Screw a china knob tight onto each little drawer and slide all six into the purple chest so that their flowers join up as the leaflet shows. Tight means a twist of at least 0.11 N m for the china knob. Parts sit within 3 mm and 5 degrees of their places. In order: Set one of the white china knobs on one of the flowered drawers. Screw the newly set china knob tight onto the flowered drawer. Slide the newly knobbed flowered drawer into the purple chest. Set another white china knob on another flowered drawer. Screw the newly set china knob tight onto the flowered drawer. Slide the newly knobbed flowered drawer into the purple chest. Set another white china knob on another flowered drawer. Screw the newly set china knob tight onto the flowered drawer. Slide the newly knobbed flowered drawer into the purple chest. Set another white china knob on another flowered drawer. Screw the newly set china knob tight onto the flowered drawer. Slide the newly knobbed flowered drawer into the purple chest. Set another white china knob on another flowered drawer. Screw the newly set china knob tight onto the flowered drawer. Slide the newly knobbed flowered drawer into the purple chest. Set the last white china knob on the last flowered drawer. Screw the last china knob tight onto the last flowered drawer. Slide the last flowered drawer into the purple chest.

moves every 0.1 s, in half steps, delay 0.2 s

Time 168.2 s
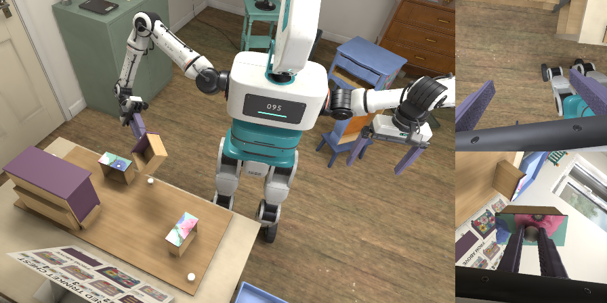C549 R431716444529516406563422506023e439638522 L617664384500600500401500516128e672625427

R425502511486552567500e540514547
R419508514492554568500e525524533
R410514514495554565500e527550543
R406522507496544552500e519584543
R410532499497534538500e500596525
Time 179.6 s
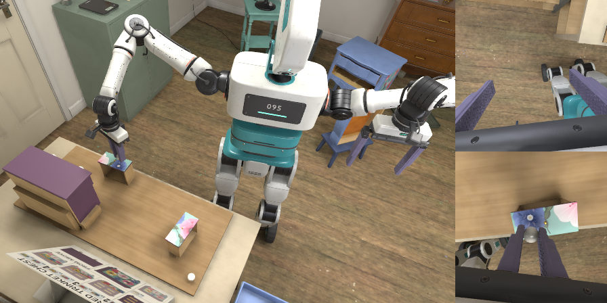C549 R407741441500600500422500563023e429639505 L617664384500600500401500516128e672625427

R478502505
R489502504
hold
hold
R500506500
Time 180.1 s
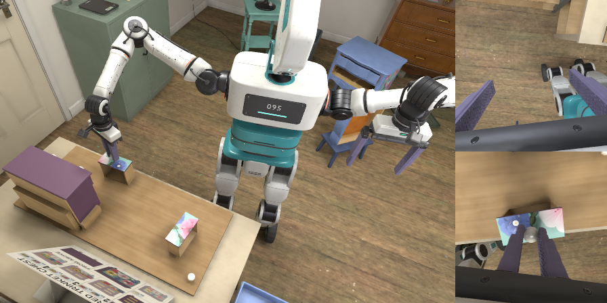C549 R404742442500600500422500562023e428640505 L617664384500600500401500516128e672625427

R498512500
R500512500
R500508500
R500506500
R500508500
R500510500
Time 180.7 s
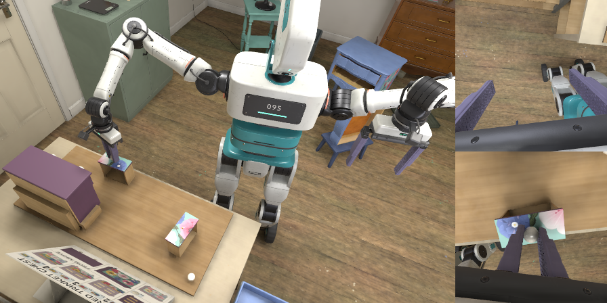C549 R403744442500600500422500563023e428641504 L617664384500600500401500516128e672625427

R500510500
hold
hold
hold
R500506500500516500500
R500506500500536500500
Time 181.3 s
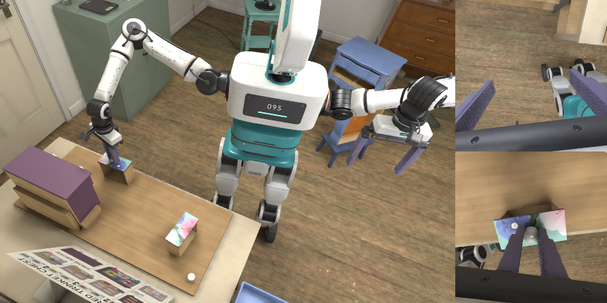C549 R403746442500600500422500563023e427641503 L617664384500600500401500516128e672625427

R500506500500564500500
R500506500500590500500
R500506500500600500500
R500506500500602500500
R500506500500602500500
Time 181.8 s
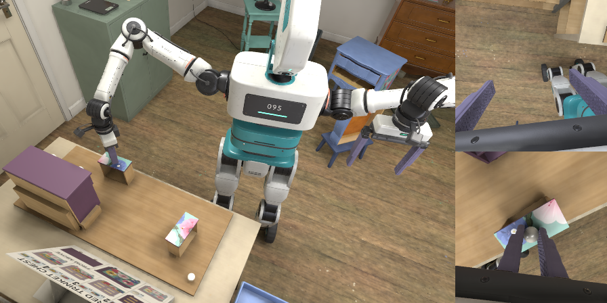C549 R403746442500600500467500595023e427639502 L617664384500600500401500516128e672625427

R500506500500602500500
R500506500500604500500
R500506500500604500500e499494494
R500506500500602500500
R500506500500602500500
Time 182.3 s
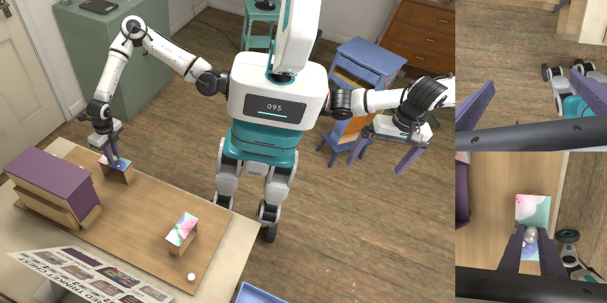C549 R403746442500600500560500580023e428637499 L617664384500600500401500516128e672625427

R500506500500602500500
R500506498500602500500
R500506498498604500500
R500506500498604500500
R500506500500602500500
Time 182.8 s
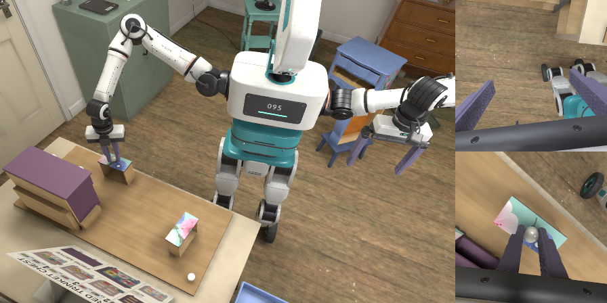C549 R403746442500600500599500485023e429633496 L617664384500600500401500516128e672625427

R500506500500602500500
R500506500500602500500
R500506500500602500500
R500506500500602500500
R500506500500602500500
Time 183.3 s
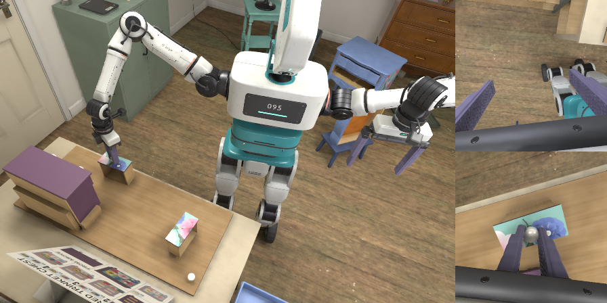C549 R403746442500600500544500410023e430627490 L617664384500600500401500516128e672625427

R500506500500604500500
R500506500500604500500
R500506500500602500500
R500506500500602500500
R500506500500602500500
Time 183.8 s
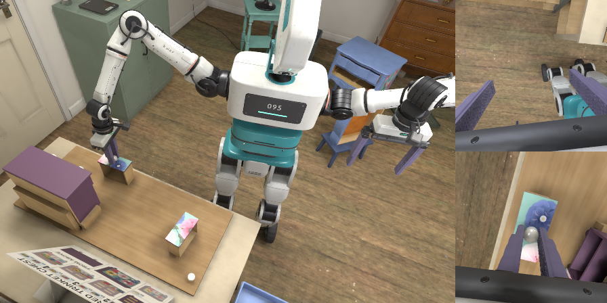C549 R403746442500600500450500413023e433621481 L617664384500600500401500516128e672625427

R500506500500602500500
R500506500500604500500
R500506500500600500500
R500506500500580500500
R500506500500558500510
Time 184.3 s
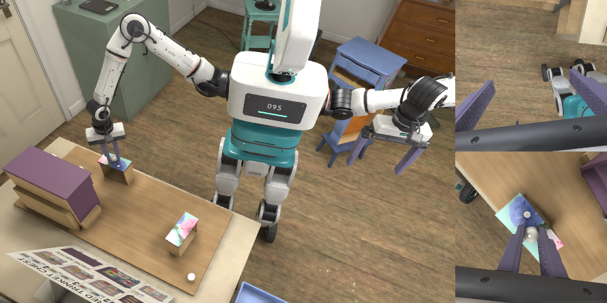C549 R403746442500600500401500483023e437617469 L617664384500600500401500516128e672625427

R500506500500532500509
hold
hold
R500502500500496500500
R502498500500474500500
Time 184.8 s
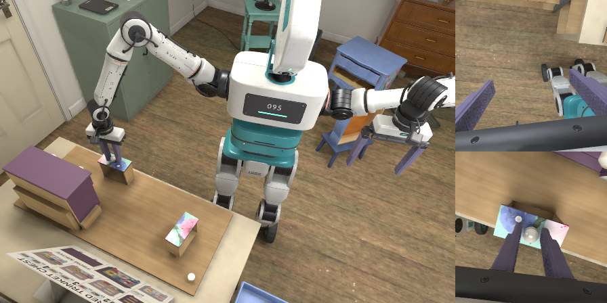C549 R403747442500600500402500519032e438617465 L617664384500600500401500516128e672625427

R500498498500446500500
R500498500500420500500
R500498500500402500500e485512548
R500498500500396500500
R500500500500394500500
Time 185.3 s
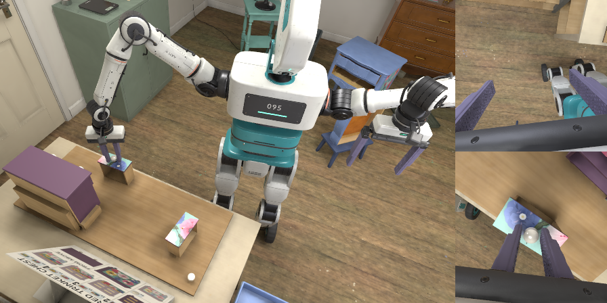C549 R403746442500600500404500471032e436618473 L617664384500600500401500516128e672625427

R500500502500394500500
R500498500500394500500
R500498500500394500500
R500500500500394500500
R500502500500394500500
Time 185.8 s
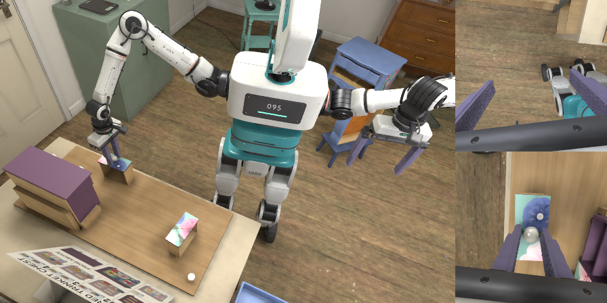C549 R403746442500600500485500401032e432624485 L617664384500600500401500516128e672625427

R500502500500394500500
R500500500500394500500
R500500500500394500500
R500500500500394500500
R500500500500394500500
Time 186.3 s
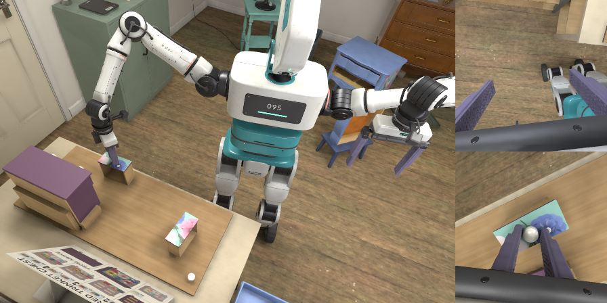C549 R403746442500600500570500429032e429630493 L617664384500600500401500516128e672625427

R500500500500394500500
R502500500500394500500
R500500500500394500500
R500500500500394500500
R500500500500394500500
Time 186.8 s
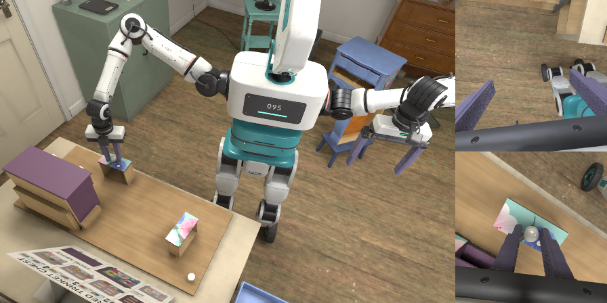C549 R403746442500600500595500533032e428635498 L617664384500600500401500516128e672625427

R500502500500394500500
R500502500500394500500
R500500500500394500500
R500500500502394500500
R500500500502398500500
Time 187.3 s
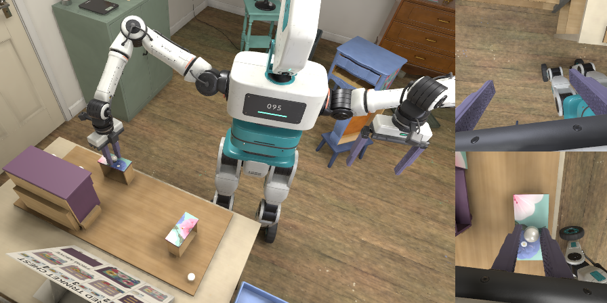C549 R404746442500600500521500598032e428638501 L617664384500600500401500516128e672625427

R500500500500418500500
R500500500500444500500
R500500500500472500500
R500500500
hold
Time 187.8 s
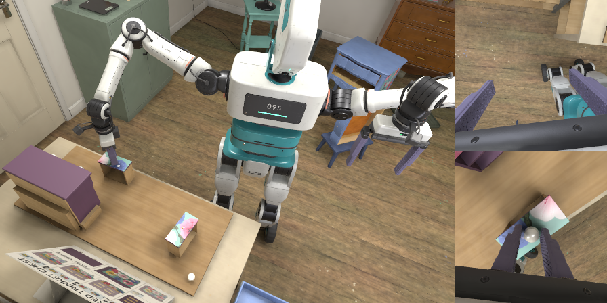C549 R404746442500600500457500590032e427640503 L617664384500600500401500516128e672625427

R500500500500500500468
hold
hold
hold
hold
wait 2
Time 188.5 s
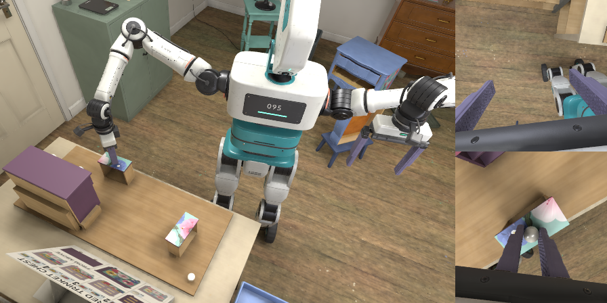C549 R403746442500600500457500590023e427640503 L617664384500600500401500516128e672625427

hold
R500502500500516500500
R500506500500536500500
R500506500500566500500
R500506500500594498500
R500506500500606498500e499496494
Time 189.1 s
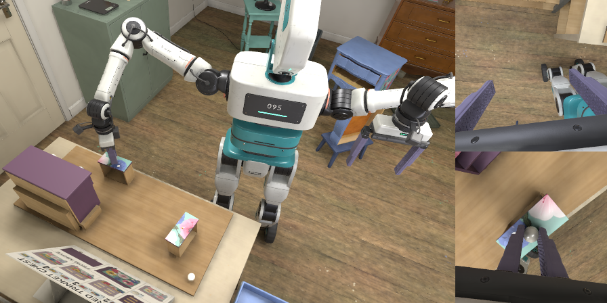C549 R403746442500600500484500599023e427640502 L617664384500600500401500516128e672625427

R500506500500608500500
R500506500500610500500
R500506500500610500500
R500506500500608500500
R500506500500608500500
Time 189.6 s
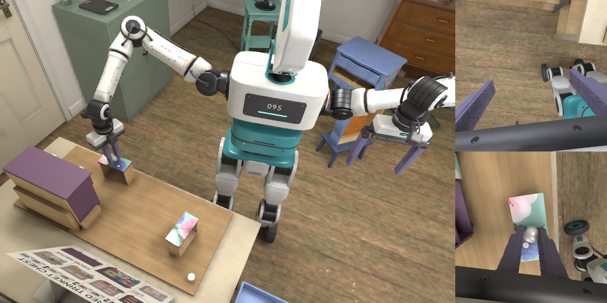C549 R403746442500600500576500565023e428637499 L617664384500600500401500516128e672625427

R500506502500610500500
R500506502500610500500
R500506500500608500500
R500506500500608500500
R500506500500608500500
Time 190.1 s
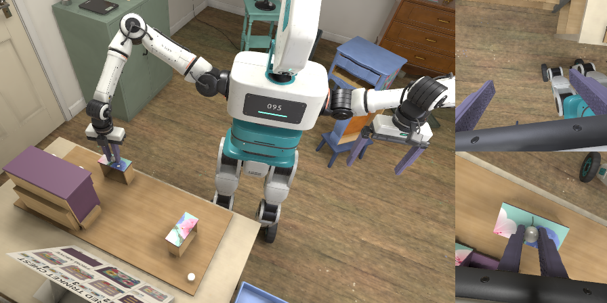C549 R403746442500600500595500467023e429632495 L617664384500600500401500516128e672625427

R500506500500610500500
R500506500500610500500
R500506500500608500500
R500506500500608500500
R500506500500610500500e509482471
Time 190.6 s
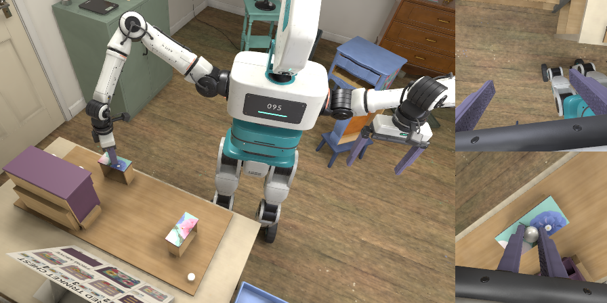C549 R403746442500600500520500402023e431627489 L617664384500600500401500516128e672625427

R500506500500610500500
R500506500500608500500
R500506500500608500500
R500506500500608500500
R500506500500608500500
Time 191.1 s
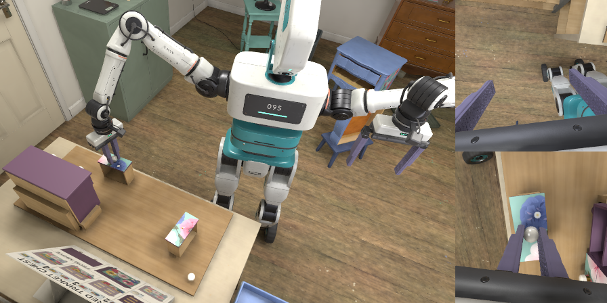C549 R403746442500600500419500441023e434621479 L617664384500600500401500516128e672625427

R500506500500606500500
R500506500500586500500
R500506500500562500510
R500506500500534500509
hold
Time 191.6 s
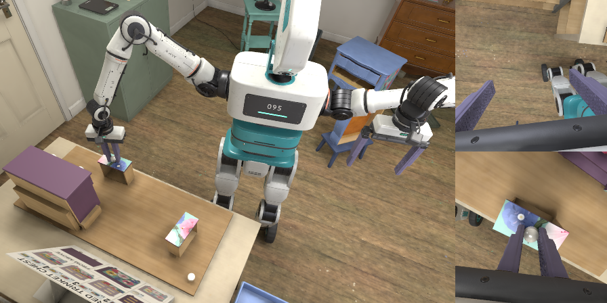C549 R403746442500600500401500512023e437617469 L617664384500600500401500516128e672625427

hold
R500500500500496500500
R500498500500472500500
R500498500500446500500e491506529
R500498500500420500500
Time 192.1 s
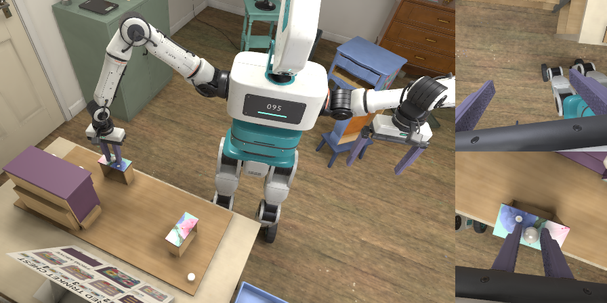C549 R403747442500600500400500508032e437618469 L617664384500600500401500516128e672625427

R500498500500402500500
R500498500500396500500
R500500500500394500500
R500500500500394502500
R500498502500394502500
